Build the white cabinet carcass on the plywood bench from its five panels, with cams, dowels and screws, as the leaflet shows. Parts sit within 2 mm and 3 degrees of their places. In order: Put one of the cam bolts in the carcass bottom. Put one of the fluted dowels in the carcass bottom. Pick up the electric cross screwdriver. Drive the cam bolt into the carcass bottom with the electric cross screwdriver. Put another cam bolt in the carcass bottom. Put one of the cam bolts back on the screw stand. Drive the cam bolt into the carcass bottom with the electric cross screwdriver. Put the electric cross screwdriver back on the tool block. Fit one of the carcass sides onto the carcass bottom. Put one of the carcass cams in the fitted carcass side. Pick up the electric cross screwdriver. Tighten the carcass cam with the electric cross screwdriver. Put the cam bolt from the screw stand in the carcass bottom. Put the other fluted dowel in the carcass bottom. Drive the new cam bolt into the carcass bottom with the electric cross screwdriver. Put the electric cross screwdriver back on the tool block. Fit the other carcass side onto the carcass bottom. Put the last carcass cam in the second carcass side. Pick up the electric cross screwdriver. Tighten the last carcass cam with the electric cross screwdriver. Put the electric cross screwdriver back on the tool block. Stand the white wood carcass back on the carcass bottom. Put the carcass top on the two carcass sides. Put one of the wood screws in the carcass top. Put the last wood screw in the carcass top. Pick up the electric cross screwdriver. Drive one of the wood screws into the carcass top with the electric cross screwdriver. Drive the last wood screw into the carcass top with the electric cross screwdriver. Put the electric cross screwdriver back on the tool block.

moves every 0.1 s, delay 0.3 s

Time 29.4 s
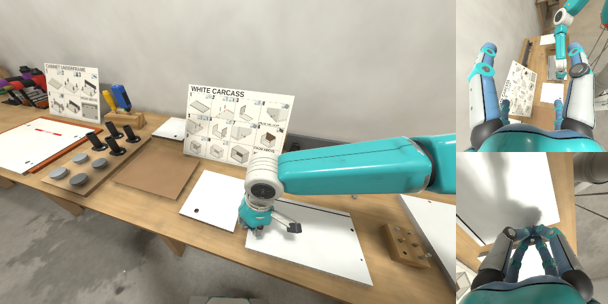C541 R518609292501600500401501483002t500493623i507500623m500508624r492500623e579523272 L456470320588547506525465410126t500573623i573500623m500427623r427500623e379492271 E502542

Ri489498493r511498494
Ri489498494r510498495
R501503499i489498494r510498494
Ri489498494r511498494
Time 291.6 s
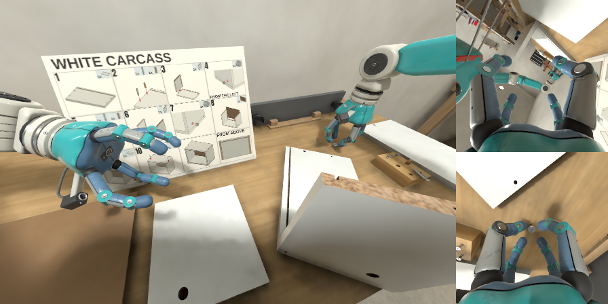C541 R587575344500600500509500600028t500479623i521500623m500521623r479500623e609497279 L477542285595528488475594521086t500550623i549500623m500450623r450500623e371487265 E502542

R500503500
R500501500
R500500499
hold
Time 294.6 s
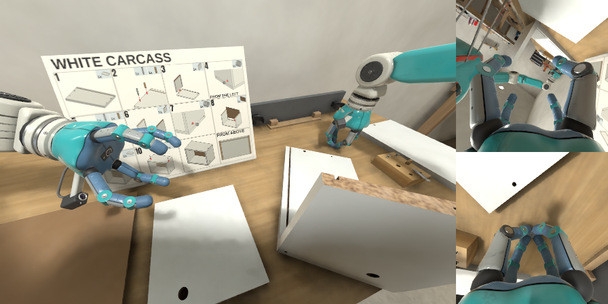C541 R587578344500600500509500600010t500489623i511500623m500512623r488500623e608499279 L477542285595528488475594521086t500550623i549500623m500450623r450500623e371487265 E502542

R500496499
R500493499
R500491500
R500488500
R500483499
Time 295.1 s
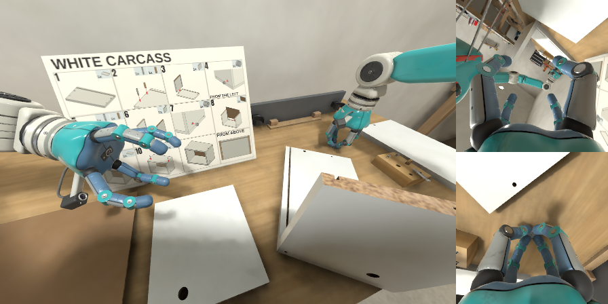C541 R586577344500600500509500600010t500489623i511500623m500512623r488500623e608498279 L477542285595528488475594521086t500550623i549500623m500450623r450500623e371487265 E502542

R500478499e509486500
R500478499
R500480500
R499488499
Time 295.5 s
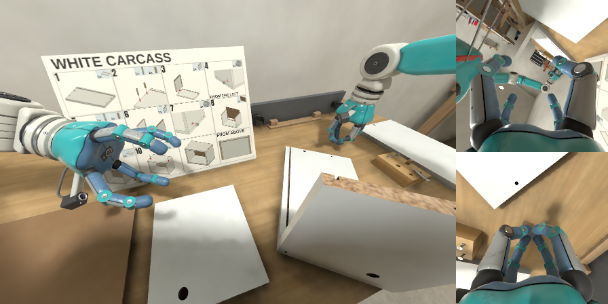C541 R587572344500600500509500600010t500489623i511500623m500512623r488500623e610496279 L477542285595528488475594521086t500550623i549500623m500450623r450500623e371487265 E502542

hold
hold
hold
R500496500
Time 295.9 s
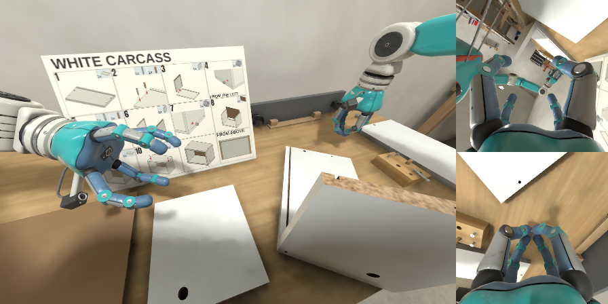C541 R586565344500600500509500600010t500489623i511500623m500512623r488500623e613491279 L477542285595528488475594521086t500550623i549500623m500450623r450500623e371487265 E502542

R500494500
R500492499
R500493499
hold
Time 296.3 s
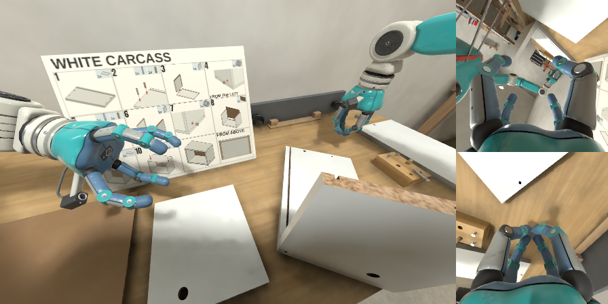C541 R586564344500600500509500600010t500489623i511500623m500512623r488500623e613491279 L477542285595528488475594521086t500550623i549500623m500450623r450500623e371487265 E502542

R500498499
hold
hold
R500493499
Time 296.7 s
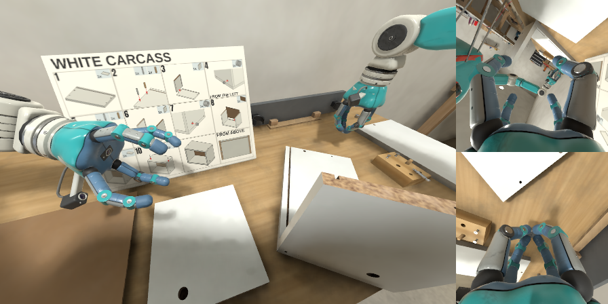C541 R586563344500600500509500600010t500489623i511500623m500512623r488500623e613490279 L477542285595528488475594521086t500550623i549500623m500450623r450500623e371487265 E502542

R500486499
R500477500
R500473500
R500475500
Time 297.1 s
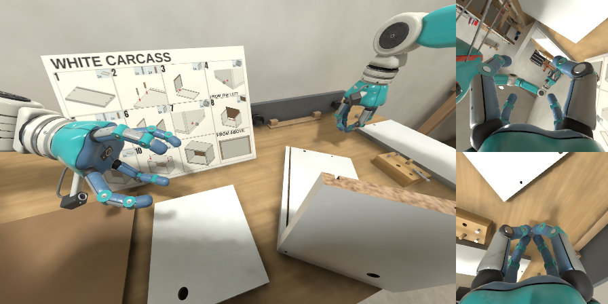C541 R587561344500600500509500600010t500489623i511500623m500512623r488500623e614490279 L477542285595528488475594521086t500550623i549500623m500450623r450500623e371487265 E502542

R500483499
R500490499
hold
hold
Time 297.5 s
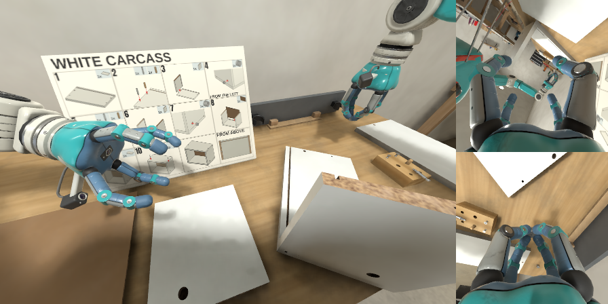C541 R587551344500600500509500600010t500489623i511500623m500512623r488500623e616485279 L477542285595528488475594521086t500550623i549500623m500450623r450500623e371487265 E502542

hold
B497500497
B489500490
B477500479
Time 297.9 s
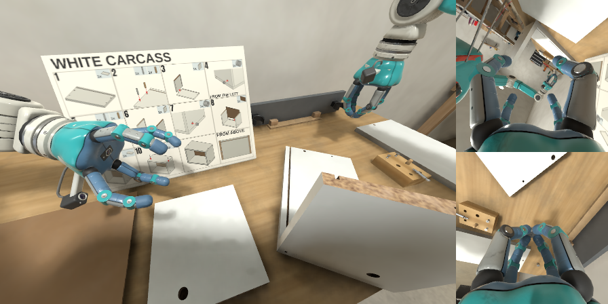C541 R587550344500600500509500600010t500489623i511500623m500512623r488500623e616484279 L477542285595528488475594521086t500550623i549500623m500450623r450500623e371487265 E502542

R501497495 B465500467
B455500457
B447500447
R500498499i492499496m499492496r509499496 L501499500 B441500438
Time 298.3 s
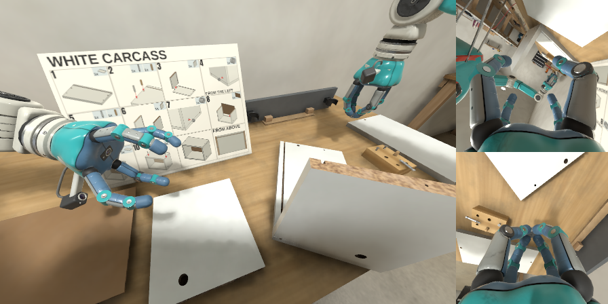C542 R587550343500600499509501600010t500489623i511500623m500512623r488500623e616484281 L477542285595528488475594521086t500550623i549500623m500450623r450500623e371486265 E502542

B437499431
R501498499 B436499427
R500499499 B438499422
B441499420
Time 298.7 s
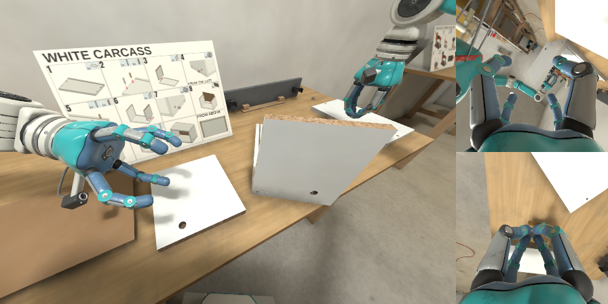C541 R587550343500600500509500600010t500489623i511500623m500512623r488500623e615484284 L477542285595528488475594521086t500550623i549500623m500450623r450500623e370487266 E502542

B448498423
B457497430
B467496438
Ri492499496m499492496r509499495 B478496449
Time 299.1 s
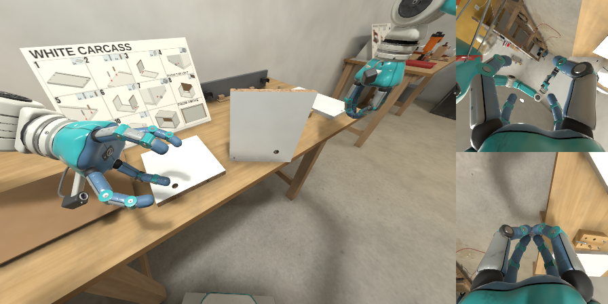C541 R587550343500600500509500600010t500489623i511500623m500512623r488500623e616484283 L477542285595528488475594521086t500550623i549500623m500450623r450500623e370487266 E502542

R499499501
hold
R500500503
R497498501i492499496m499492496r509499496 L498499499
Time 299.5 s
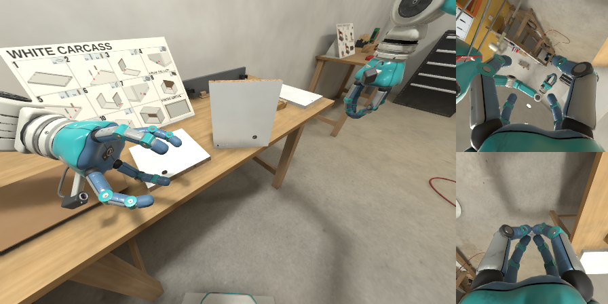C541 R587550343500600500509500600010t500489623i511500623m500512623r488500623e616484281 L477542286595528488475594521086t500550623i549500623m500450623r450500623e371487265 E502542

Ri492499496m499492496r509499496 L498498496
Ri492499496m499492496r509499496
Ri492499496m499492496r509499496
Ri492499496m499492496r509499496
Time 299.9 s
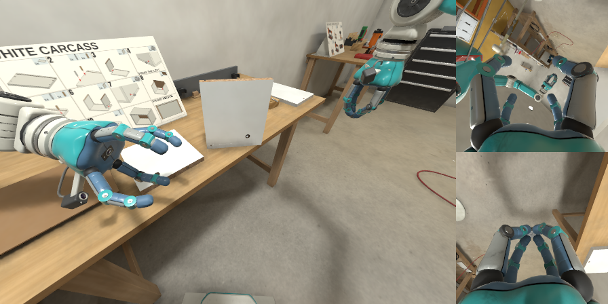C541 R587550344500600500509500600010t500489623i511500623m500512623r488500623e616484279 L477542285595528488475594521086t500550623i549500623m500450623r450500623e371487265 E502542

Ri492499496m499492496r509499495
Ri492499496m499492496r509499495
Ri492499496m499492496r509499495 L501498500501500500500t500497500i496500500m500504500r504500500 B500500500
Ri492499496m499492496r509499496 L503494507508502502500t500490500i488500500m500512500r512500500
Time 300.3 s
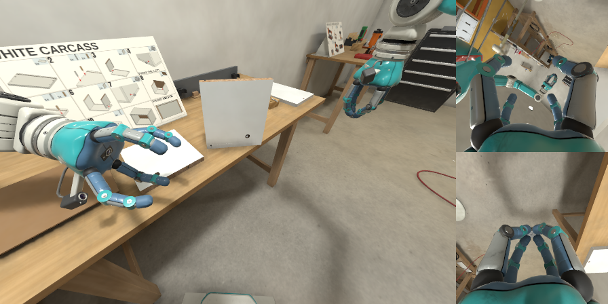C541 R587550344500600500509500600010t500489623i511500623m500512623r488500623e616484279 L477542285595528488475594521086t500550623i549500623m500450623r450500623e371487265 E502542

Ri492499496m499492496r509499496 L506488515516505505500t500490500m500512500
Rt500506497i492499496m499492496r509499496 L510482526527509509500t500490500i495500500m500505500r506500500
Ri492499496m499492496r509499496 L514476536536513512500t500495500i496500500m500505500r505500500
Ri492499496m499492496r509499496 L515473541539517513500t500496500i493500499m500507499r507500499
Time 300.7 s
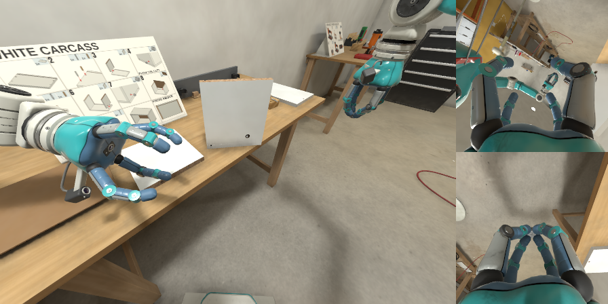C541 R587550344500600500509500600010t500489623i511500623m500512623r488500623e616484279 L478540288594531489473592529074t500544623i543500624m500457623r456500623e372486266 E502542

Ri492499496m499492496r509499496 L516471542540519514500t500488497i479500495m500521495r521500495
Ri492499496m499492496r509499495 L517471542539522515500t500499500i499500500m500501500r501500500
Ri492499496m499492496r509499495 L516471541537524516500t500503501
Ri492499496m499492496r509499495 L516471542535527516500
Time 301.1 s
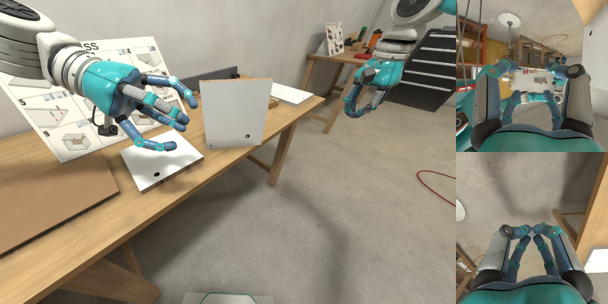C541 R587550344500600500509500600010t500489623i511500623m500512623r488500623e616484279 L483532303585553492471558576058t500536623i536500623m500465623r464500623e380470277 E502542

Ri492499496m499492496r509499496 L517472543533529517500m500495501
Ri492499496m499492496r509499496 L517476543530530518500
Ri492499496m499492496r509499496 L517481543528530518500
Ri492499496m499492496r509499496 L517494538523528516500
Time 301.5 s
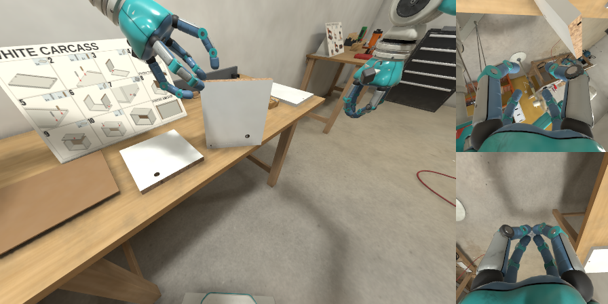C541 R587550344500600500509500600010t500489623i511500623m500512623r488500623e616484279 L490520322567574498499503600058t500537623i535500623m500465623r465500623e396450287 E502542

Ri492499496m499492496r509499496 L517506531517523514500
Ri492499496m499492496r509499496 L513514519510514509500
Ri492498496m499492496r509499495 L509514508505506503500
Ri492498496m499492496r509499495 L504509502502502501500
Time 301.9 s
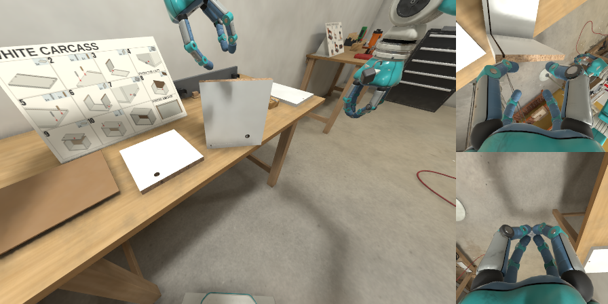C541 R587550344500600500509500600010t500489623i511500623m500512623r488500623e616484279 L497516340547588504545472585060t500537624i536500623m500464623r464500623e415446293 E502542

Ri492498496m499492496r509498495 L501502500501500500500
Ri492498496m499492496r509498496
Ri492498496m499492496r509498496
Ri492498496m499492496r509498496 L501499498t500495500i495500500m500505500r504500500
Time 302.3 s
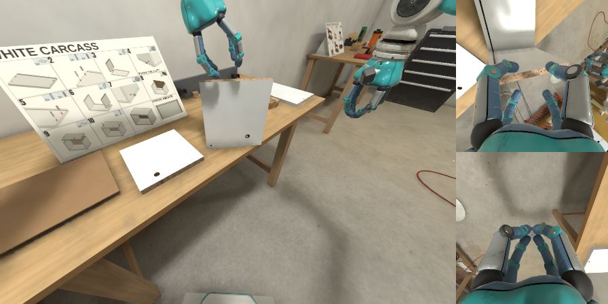C541 R587550344500600500509500600010t500489623i511500623m500512623r488500623e616484279 L500521344542590506554470578060t500537624i536500623m500464623r464500623e425451296 E502542

Ri492498496m499492496r509498496 L504502498t500488497i485500496m500515496r515500496
Ri492498496m499492496r509498496 L508507498499501500500t500496500i497500500m500503500r503500500
Ri492498496m499492496r509498496 L512514499499501501500t500487496i483500495m500517495r517500495
Ri492498496m499492496r509498495 L514518499t500503501i504500502m500496502r496500502
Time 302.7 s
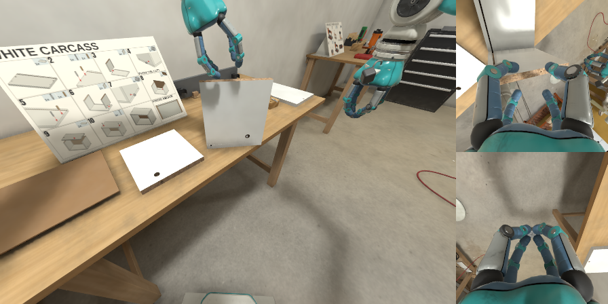C541 R587550344500600500509500600010t500489623i511500623m500512623r488500623e616484279 L500522344543590506554469579055t500535624i534500623m500466623r465500623e425451296 E502542

Ri492498496m499492496r509498495 L513520499
Ri492498496m499492496r509498495 L511520499500500500500i509500502m500491502
Ri492498496m499492496r509498496 L510520500
Ri492498496m499492496r509498496 L509519500m500498500r498500500
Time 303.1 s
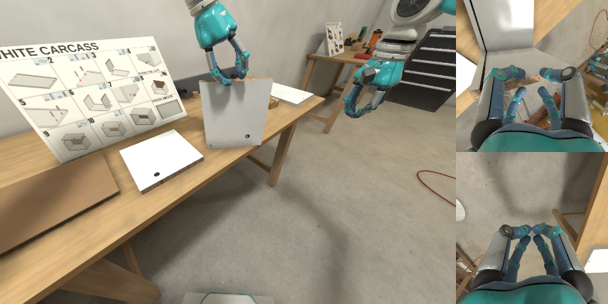C541 R587550344500600500509500600010t500489623i511500623m500512623r488500623e616484279 L506529344542591505555471578038t500527622i525500622m500475622r475500622e430455297 E502542

Ri492498496m499492496r509498496 L507515500
Ri492498496m499492496r509498496 L505509500
Ri492498496m499492496r509498496 L503504499
Ri492498496m499492496r509498496
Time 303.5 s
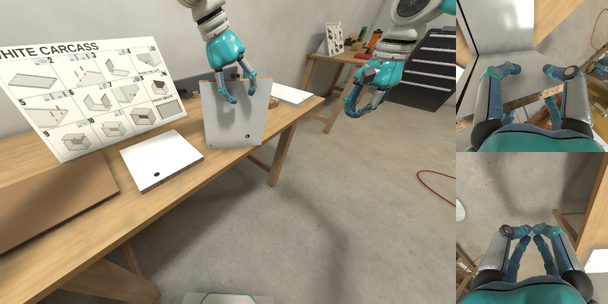C541 R587550344500600500509500600010t500489623i511500623m500512623r488500623e616484279 L510538344542591504555471579050t500532623i532500623m500468623r469500623e435462298 E502542

Ri492498496m499492496r509498495
Ri492498496m499492496r509498495
Ri492498496m499492496r509498495 Lt500496500i496500500m500504500r505500500
Ri492498496m499492496r509498496 Lt500495500i495500500m500505500
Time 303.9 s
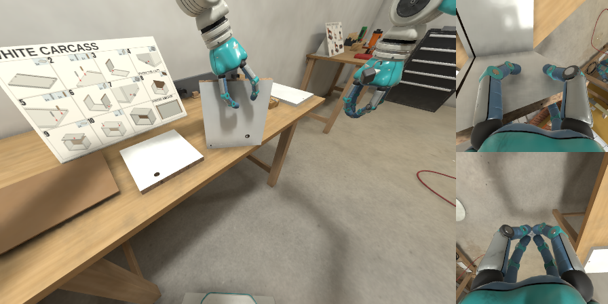C541 R587550344500600500509500600010t500489623i511500623m500512623r488500623e616484279 L511540344542591504555471579050t500532623i532500623m500468623r468500623e437465298 E502542

Ri492498496m499492496r509498496 Lt500495500m500505500r505500500
Ri492498496m499492496r509498496 Lt500495500i495500500m500505500r505500500
Ri492498496m499492496r509498496 Lt500495500i495500500m500505500r505500500
Ri492498496m499492496r509498496 Lt500495500i495500500m500505500r505500500
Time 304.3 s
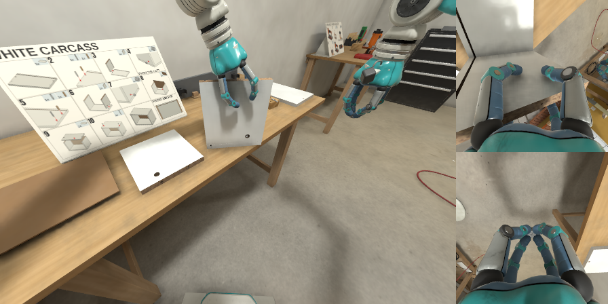C541 R587550344500600500509500600010t500489623i511500623m500512623r488500623e616484279 L511540344542591505555471579043t500528623i529500623m500472623r472500623e437465298 E502542

Ri492498496m499492496r509498495 Lt500495500i495500500m500505500r506500500
Ri492498496m499492496r509498495 Lt500495500i495500500m500505500r505500500
Ri492498496m499492496r509498496 Lt500497500i495500500m500505500r506500500
Ri492498496m499492496r509498496 Lt500501500i495500500m500505500r506500500
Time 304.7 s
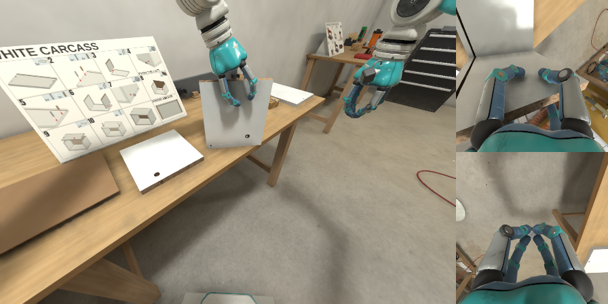C541 R587550344500600500509500600010t500489623i511500623m500512623r488500623e616484279 L511540344542591505555471579031t500522623i523500623m500477623r477500623e437465298 E502542

Ri492498496m499492496r509498496 Li499500500m500505500r504500500
Ri492498496m499492496r509498495 Lt500497499i498500499m500502499r503500499
Ri492498496m499492496r509498496 Lt500480490i475500485m500523486r525500485
Ri492498496m499492496r509498496 Lt500466477i458500464m500540465r541500463
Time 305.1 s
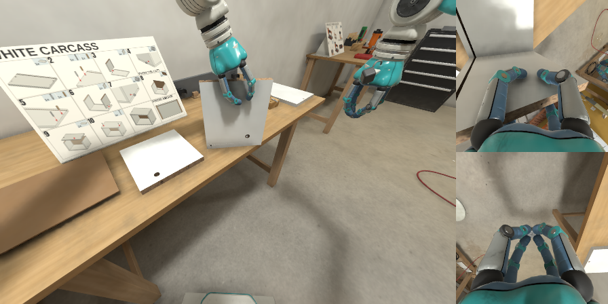C541 R587550344500600500509500600010t500489623i511500623m500512623r488500623e616484279 L511540344542591505555471579026t500521624i520500624m500482624r482500624e437464298 E502542

Ri492498496m499492496r509498496 Lt500461465i453500445m500545446r545500444
Ri492498496m499492496r509498495 Lt500463466i454500447m500544448r545500445
Ri492498496m499492496r509498495 Lt500467472i456500455m500542456r543500454
Ri492498496m499492496r509498496 Lt500469476i458500460m500540461r541500459
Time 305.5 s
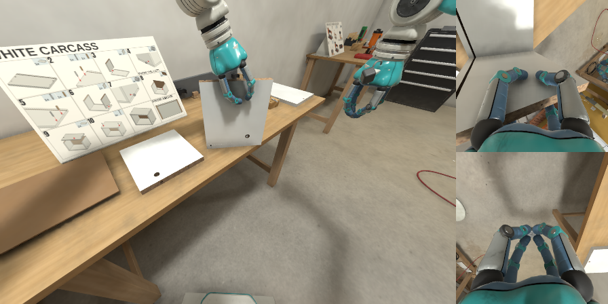C541 R587550344500600500509500600010t500489623i511500623m500512623r488500623e616484278 L511540344542591504555471579019t500517622i518500622m500485622r485500623e437465297 E502542

Ri492498496m499492496r509498496 Lt500473481i461500467m500537468r538500466
Ri492498496m499492496r509498496 Lt500472480
Ri492498496m499492496r509498495 L500502499
Ri492498496m499492496r509498496 L500506499
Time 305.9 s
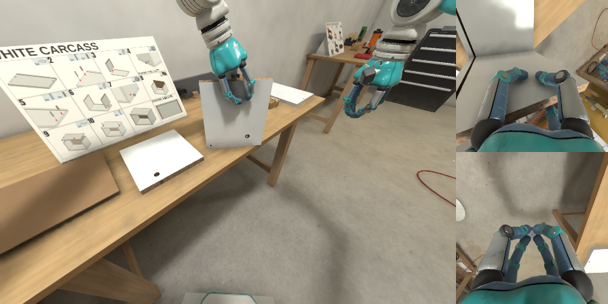C541 R587550344500600500509500600010t500489623i511500623m500512623r488500623e616484278 L511540344542591504555471579018t500516622i518500622m500485622r485500623e437465297 E502542

Ri492498496m499492496r509498496 Lt500471478i459500463m500539464r540500462
Ri492498496m499492496r509498496 L500507499t500468474i457500457m500541458r542500455
Ri492498496m499492496r509498495 Lt500465469i455500450m500543451r544500448
Ri492498496m499492496r509498495 Lt500464467i454500447m500544448r545500445
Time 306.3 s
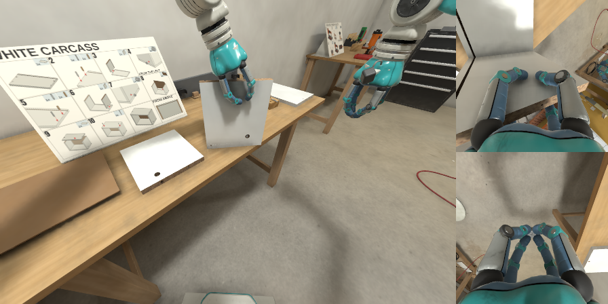C541 R587550344500600500509500600010t500489623i511500623m500512623r488500623e616484279 L511540345542590505554470579018t500517622i518500622m500484622r485500623e438465298 E502542

Ri492498496m499492496r509498496
R500500500500499500500i492498496m499492496r509498496
R501501500499498500500i492498496m499492496r509498496
R501503499498495500500i492498496m499492496r509498495
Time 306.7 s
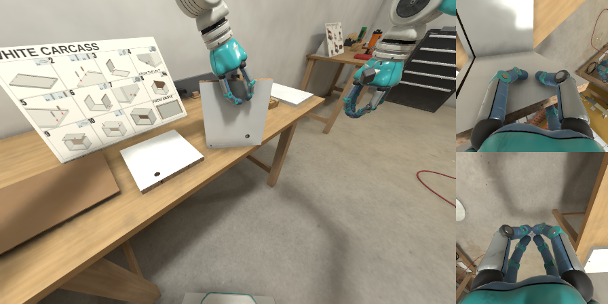C541 R587550344500600500509500600010t500489623i511500623m500512623r488500623e616484279 L511540345542591504555471579018t500516622i518500622m500484622r485500623e438465298 E502542

R501505498497492500500i492498496m499492496r509498495
R502508498496490500500i492498496m499492496r509498496
R504510497495488500500i492498496m499492496r508498496
R503511497494485500500i492498496m499492496r508498496
